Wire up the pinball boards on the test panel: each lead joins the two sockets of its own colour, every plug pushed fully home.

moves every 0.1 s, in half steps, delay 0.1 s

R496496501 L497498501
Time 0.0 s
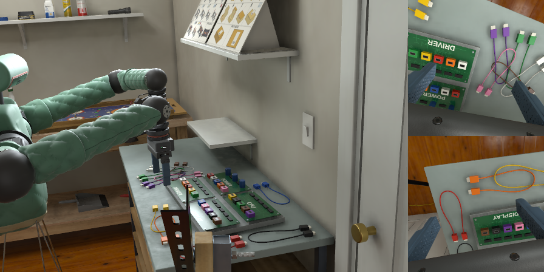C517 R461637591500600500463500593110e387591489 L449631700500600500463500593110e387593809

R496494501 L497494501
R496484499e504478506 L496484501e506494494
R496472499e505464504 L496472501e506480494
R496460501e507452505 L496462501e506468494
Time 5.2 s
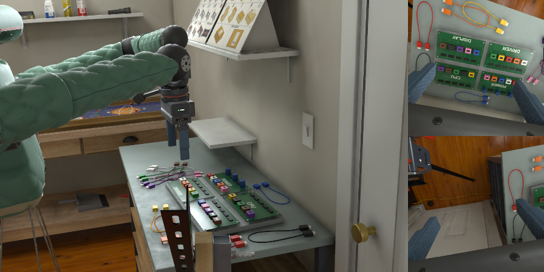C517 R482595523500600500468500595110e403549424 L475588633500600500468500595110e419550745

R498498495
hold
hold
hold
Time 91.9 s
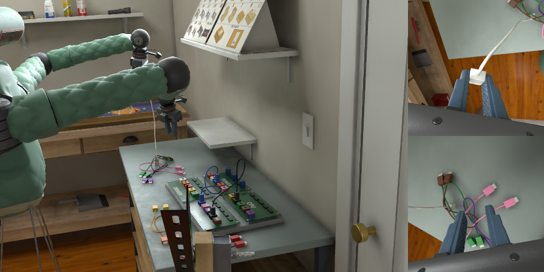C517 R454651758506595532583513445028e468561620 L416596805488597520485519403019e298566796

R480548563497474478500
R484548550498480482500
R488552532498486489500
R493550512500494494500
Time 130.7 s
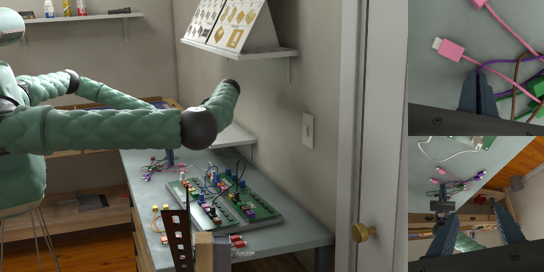C517 R486625697441571539445500417051e490587551 L450691772509597476407500463003e328587797

L512472490
L519474488
L526480488
L531488490e549498494
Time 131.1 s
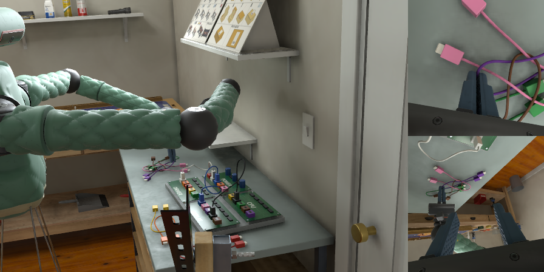C517 R486625697441571539445500417051e490587551 L453686770509597476407500463003e330587797

L535492491
L534494493501500498500
L533498497
L523504500
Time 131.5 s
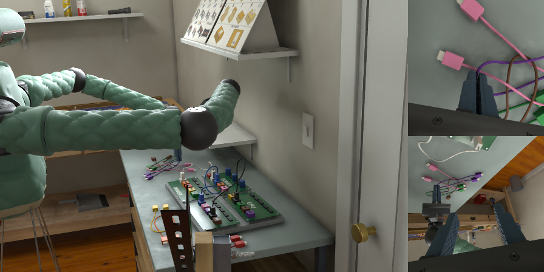C517 R486625697441571539445500417051e490587551 L461685769509597476407500463003e338586796

L518506498
L509504499
L503502499
L499500497
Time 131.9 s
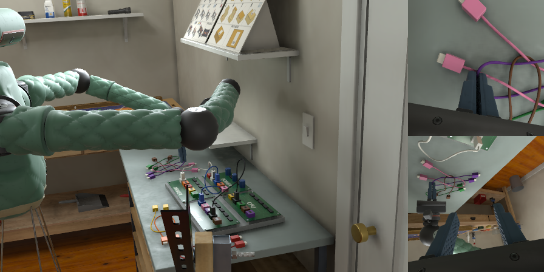C517 R486625697441571539445500417051e490587551 L465687769510597476407500463003e341587795

L497498497
hold
hold
hold
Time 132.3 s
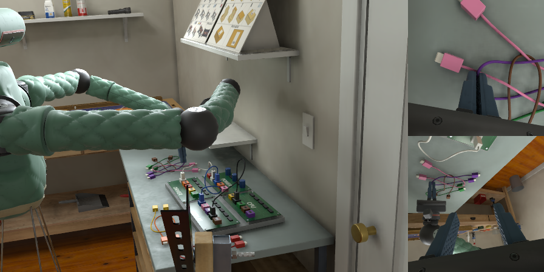C517 R486625697441571539445500417051e490587551 L465688769510597476407500463003e341587795

R492500505502500494490 L499494497
R484504515504498489471 L498490495
R470506530505494481500 L496482494
R463508538505492474500 L494478494
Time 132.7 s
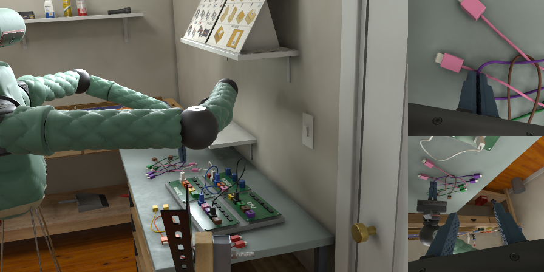C517 R484626700445573539446504416036e490585554 L465687769510597476407500463003e340587795

R472504526502494482500e496516541 L495484496
R489502507e495554526
R501500496e493574519
Re491578524
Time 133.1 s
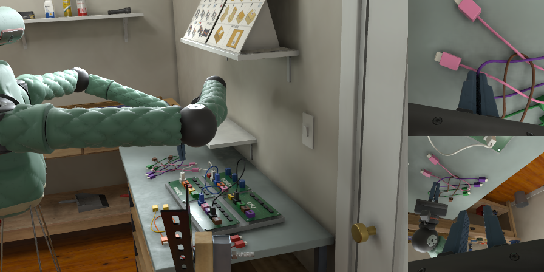C517 R479628705451578539450511414022e489592557 L464685769510597476407500463003e340586795

Re489574526
Re486574527
Re484574528
Re481572534
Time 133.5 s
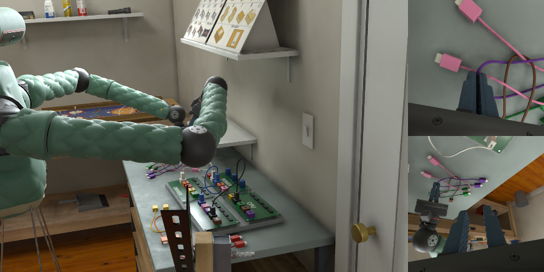C517 R480628705451578539450511414022e487607560 L464685769510597476407500463003e340586795

Re479572535
Re477570534
Re476564538
R497498497500500500494e473564539
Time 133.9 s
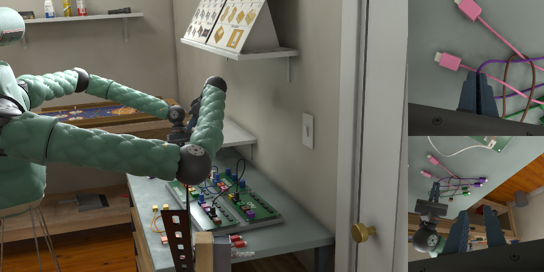C517 R480628705451578539450511414022e484618563 L464685769510597476407500463003e340586795

R482500515502498490500e480538544 L498490495
R463502538504492476500e489506549 L496482494
R449500552506488466500 L496478494
R449502554504488465500 L496484494
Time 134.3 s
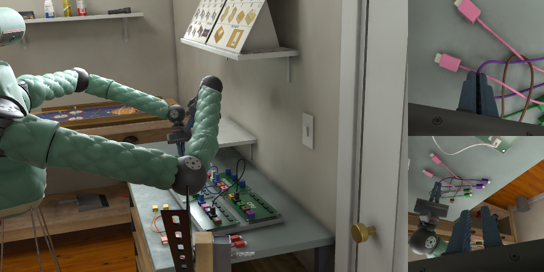C517 R475628711459583538455518413016e480625573 L464683768510597476407500463003e339585795

R451502553502488465500 L498492495
R451502553502488465500
R451502554501488467500
R451500553501488467500
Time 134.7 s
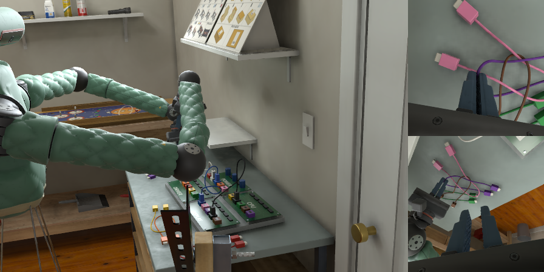C517 R465630722476590537468528410016e480619581 L464682768510597476407500463003e339585795

R449504552500486466500
R453512547500486466500
R459528543498486465500
R465542538497488467500
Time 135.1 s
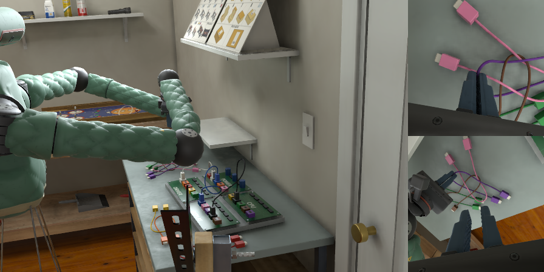C517 R455632734496594535485534407016e478611593 L464682768510597476407500463003e339585795

R468548535497488467500
R469550533495486466500
R468552535494486468500
R466552537493486468500
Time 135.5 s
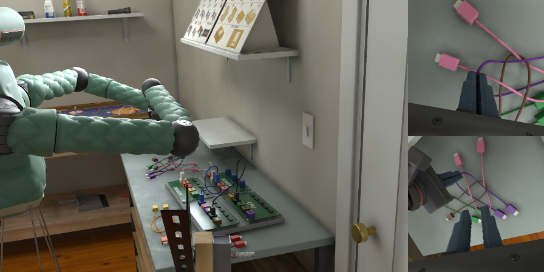C517 R448643742517593532504532405016e475608604 L464682768510597476407500463003e339585795

R466550535493488468500
R466550535493488468500
R466552535491488467500
R467550533491488467500
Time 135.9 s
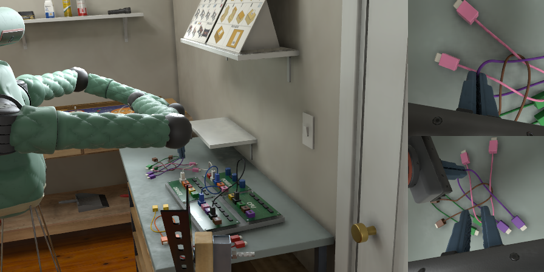C517 R440657752538588529522522405016e466604621 L464682768510597476407500463003e339585795

R470552532489488466500
R473552528488488468500
R477554523491490473500
R481554519492494480500
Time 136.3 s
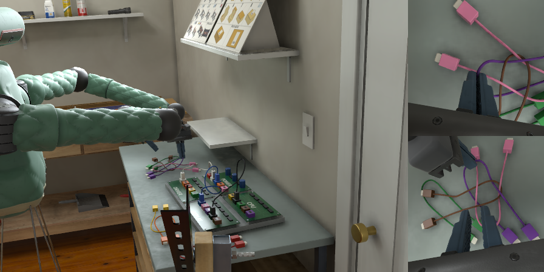C517 R434669760556578526534506406016e456604634 L464682768510597476407500463003e340585795

R488544510494496487500
R492530504
R499514497499498497500
R498504495
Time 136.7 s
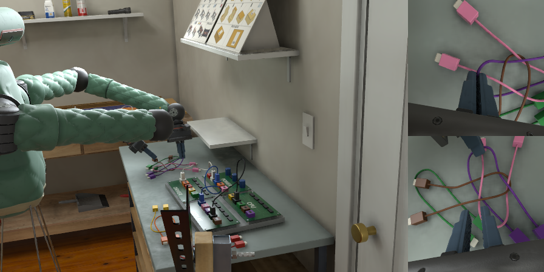C517 R433678762562575524537500407016e452606638 L464682768510597476407500463003e340585795

R497498497
hold
hold
hold
R508502501502502501500
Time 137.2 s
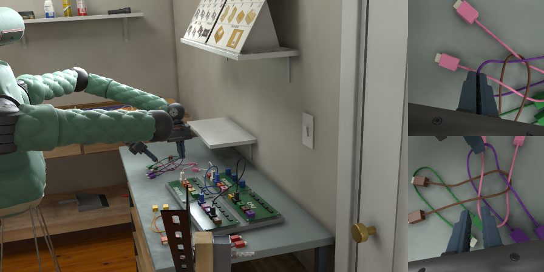C517 R432679762562574525537500407016e452606638 L464682768510597476407500463003e340585795

R520510503502504501500
R528522504500504500500
R526528505500504500500
R518524504
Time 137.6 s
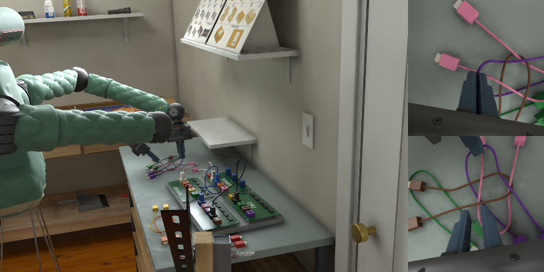C517 R436682763562574524535500406016e452608638 L464682768510597476407500463003e340585795

R506518500
R501510498
R499504497
R499500497
